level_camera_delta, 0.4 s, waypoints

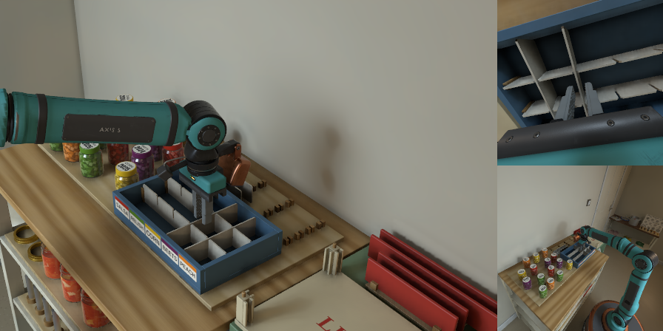R -76 864 1184, 0 100 0, -63 0 78, 20. Camera 946, 2 53 85, 100 -3 0

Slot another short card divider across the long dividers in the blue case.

R505444547500543500500
